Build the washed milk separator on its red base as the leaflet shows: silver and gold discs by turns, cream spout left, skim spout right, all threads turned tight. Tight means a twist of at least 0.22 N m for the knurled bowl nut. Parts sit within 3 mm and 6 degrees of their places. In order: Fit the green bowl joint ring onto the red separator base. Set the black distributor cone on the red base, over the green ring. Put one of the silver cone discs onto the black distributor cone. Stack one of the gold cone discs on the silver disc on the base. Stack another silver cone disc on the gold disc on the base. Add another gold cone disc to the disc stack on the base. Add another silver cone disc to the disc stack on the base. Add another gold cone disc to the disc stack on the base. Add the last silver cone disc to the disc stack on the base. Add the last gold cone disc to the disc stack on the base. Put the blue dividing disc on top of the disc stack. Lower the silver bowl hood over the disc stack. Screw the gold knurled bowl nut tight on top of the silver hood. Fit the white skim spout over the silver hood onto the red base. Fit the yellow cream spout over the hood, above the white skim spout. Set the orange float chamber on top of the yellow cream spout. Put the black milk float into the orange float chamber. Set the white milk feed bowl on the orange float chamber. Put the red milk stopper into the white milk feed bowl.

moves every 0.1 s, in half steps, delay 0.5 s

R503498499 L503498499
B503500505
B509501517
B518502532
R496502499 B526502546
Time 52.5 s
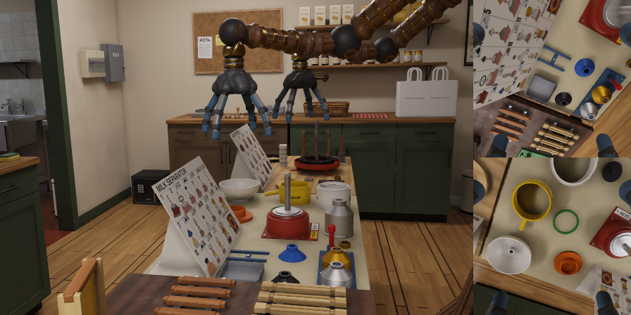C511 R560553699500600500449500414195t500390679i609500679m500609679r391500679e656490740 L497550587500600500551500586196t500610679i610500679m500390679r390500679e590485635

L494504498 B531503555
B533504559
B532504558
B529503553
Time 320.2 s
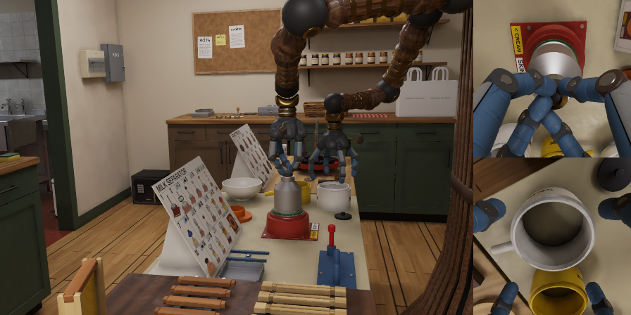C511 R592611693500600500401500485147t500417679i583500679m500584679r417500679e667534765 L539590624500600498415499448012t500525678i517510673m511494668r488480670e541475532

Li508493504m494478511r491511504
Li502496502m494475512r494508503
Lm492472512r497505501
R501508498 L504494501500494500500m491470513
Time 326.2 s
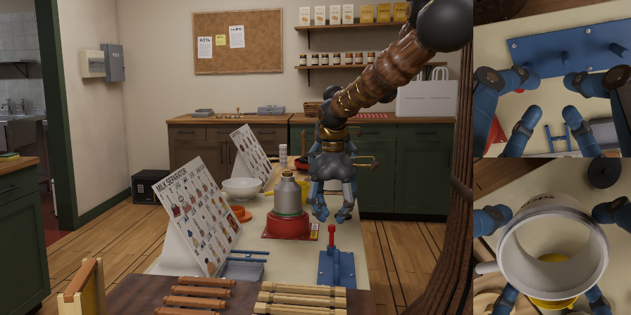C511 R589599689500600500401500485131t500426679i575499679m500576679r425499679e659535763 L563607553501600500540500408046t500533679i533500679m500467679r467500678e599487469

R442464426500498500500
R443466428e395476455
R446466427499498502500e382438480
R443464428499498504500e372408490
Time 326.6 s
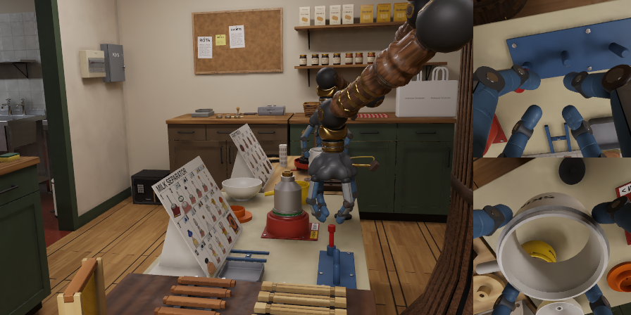C511 R579584676500600500401500484131t500426679i575499679m500576679r425499679e640540752 L563607553501600500540500408046t500533679i533500679m500467679r467500678e599487469

R441462428499498504500e371394487
R442464426e377386476
R440472425497498501500e397402461
R438488424497496501500e425442443
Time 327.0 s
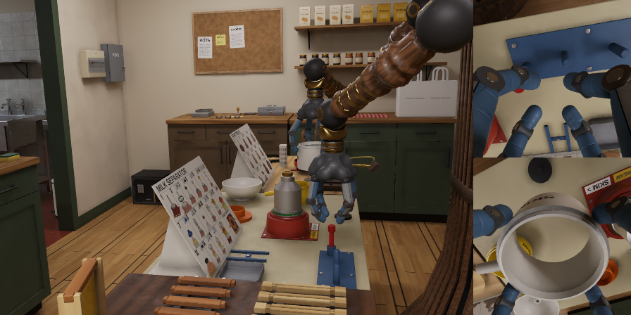C511 R566576659501600501401501483131t500426679i575499679m500576679r425499679e616534742 L563607552501600500540500408046t500533679i533500679m500467679r467500678e599487469

R443514428e452482434
R452546440e473506439
R464572457497500503500e490520452
R478592477e505532468
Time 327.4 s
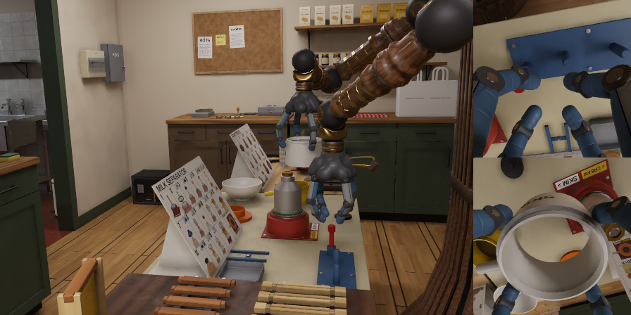C511 R553569642500600502402501482131t500426679i575499679m500576679r425499679e589512735 L563607553501600500540500408046t500533679i533500679m500467679r467500678e599487469

R490600492i470502496r529503496e516538480
R497598501e527550484
R502586505e528550487
R504566506
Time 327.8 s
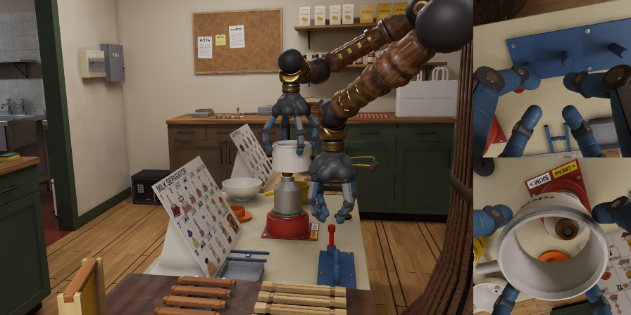C511 R541575627501600501402501480131t500426679i575499679m500576679r425499679e581511721 L563607552501600500540500408046t500533679i533500679m500467679r467500678e599487469

R502540505
R502516505
hold
hold
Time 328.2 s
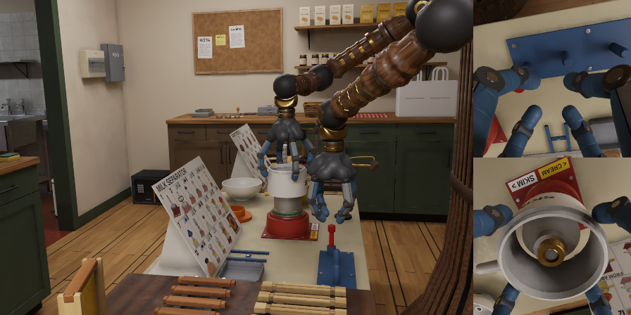C511 R539593624501600500402501480131t500426679i575499679m500576679r425499679e585518717 L563607553501600500540500408046t500533679i533500679m500467679r467500678e599487469

R502498501
R504504501
R506514502
R506520502
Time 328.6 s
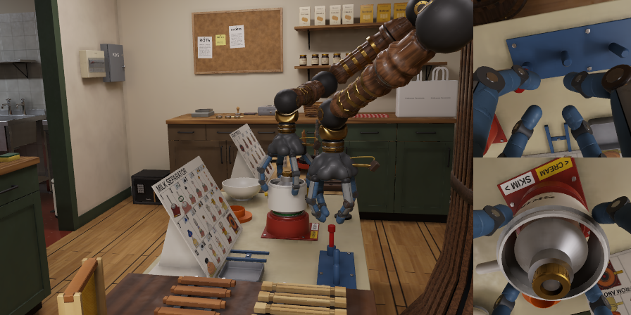C511 R539603624500600500402500480131t500426679i575499679m500576679r425499679e588523717 L563607552501600500540500408046t500533679i533500679m500467679r467500678e599487468

R505522504
R503520503
R501516503
R502510501
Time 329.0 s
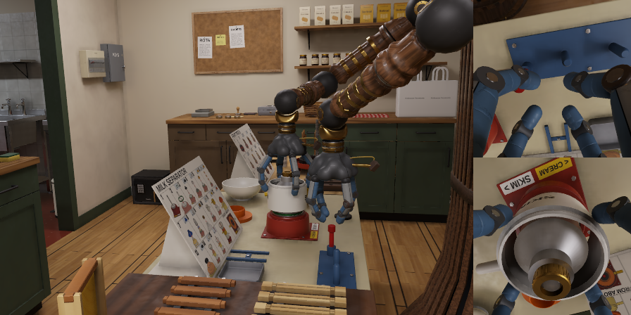C511 R539604624500600500402500480131t500426679i575499679m500576679r425499679e588524716 L563607553501600500540500408046t500533679i533500679m500467679r467500678e599487469

R504504501i470503496m500470496
hold
hold
Rt500514498i476502497m500475497r524503497
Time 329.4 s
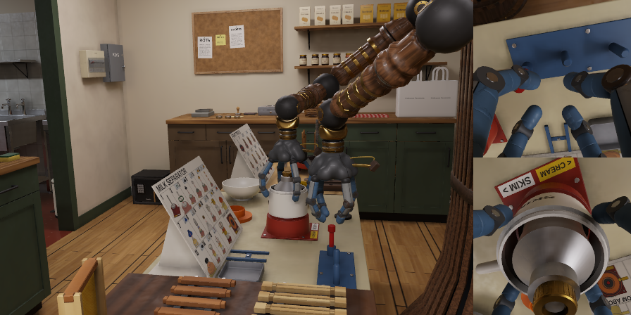C511 R539609625500600500402500480131t500426679i575499679m500576679r425499679e590526716 L563607553501600500540500408046t500533679i533500679m500467679r467500678e599487469

Rt500505500i491501500m500491500r509501500
Rt500499500i501500500m500501500r499500500
Rt500499500i501500500r499500500
Rt500498500i501500500m500501500r498500500
Rt500498500i502500500m500501500r498500500
Rt500494500i505500500m500504500r495500500
Rt500494500i506500500m500506500r495500500
